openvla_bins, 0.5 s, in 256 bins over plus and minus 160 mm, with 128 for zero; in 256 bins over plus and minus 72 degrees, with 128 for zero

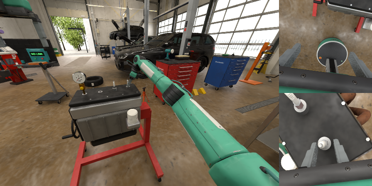R -89 -73 773, -44 77 46, 9 -47 88, 37. L -401 -171 321, 0 88 47, 95 -15 28, 110. Camera 336, 0 -88 -47

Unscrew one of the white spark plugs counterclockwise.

128 128 125 128 156 143 85 128 128 128 128 128 128 255
